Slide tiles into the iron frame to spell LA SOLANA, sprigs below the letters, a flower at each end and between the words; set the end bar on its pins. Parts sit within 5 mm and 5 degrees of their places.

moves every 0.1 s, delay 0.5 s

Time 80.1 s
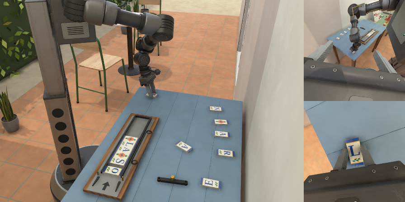C531 R506696586528595488461500408034e517590558 L466574673537533413407516466110e397596749

R500486498e504487501
R498479488
R493476474
R490478460
R488482451
R487487445500499500500
R486489444e505494461
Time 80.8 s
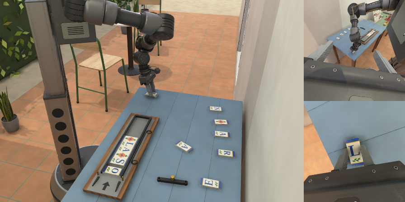C531 R506693586528595488461500408034e518588558 L466574673537533413407516466110e397596749

R486491444499499500500e504496459
R486492446499499500500e501499456
R486494445499498500500e498501448
R486495444e493501438
R485496443500499501500e483501424
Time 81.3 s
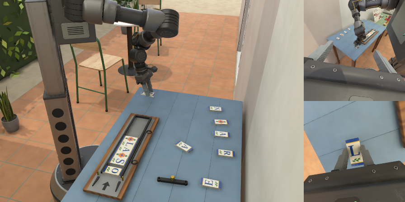C531 R501683566528595489461501408034e522582545 L466574673537533413407516466110e397597749

R485496445500499500500e470505404
R486497447500498500500e452504391
R486497450e433499387
R486498451501499500500e413491391
R487497452501499500500
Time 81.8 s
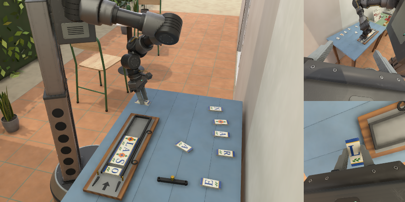C531 R495679538528595489463500407034e521581520 L466574674537533413407516466110e397596749

R488497452
R488497449501498499500
R489497447
R489497444501498499500
R488498444501498499500
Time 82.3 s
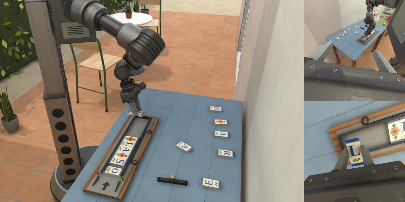C531 R488678512527596489465499406034e496581469 L466574673537533413407516466110e397596749

R487500445500498499500e448473490
R487501445500498499500
R486501445
R485502444500498500500
R486502444
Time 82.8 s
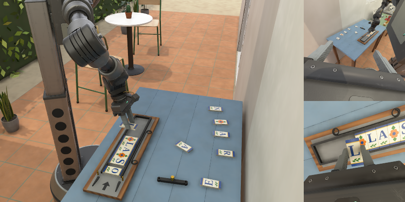C531 R482677486528596490467500406034e453567442 L466574673537533413407517467110e397596749

R487503445e484493501
R486504445500499500500e488495501
R486505446e493500500
R486506445499499500500e497501500
R487507448499499500500
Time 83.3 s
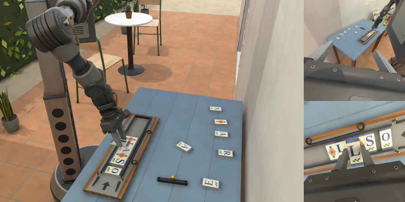C531 R475678458529595491470500405034e433556440 L466574673537533413407517466110e397596749

R488510452
R491510462
R494512475500500500500
R497509487
R499505495
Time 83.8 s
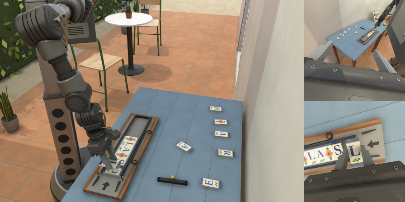C531 R469680430529595492472500404034e428554440 L466574673537533413407517466110e397596749

hold
hold
hold
R501503497499500500500e519503501
R500510499e536508502
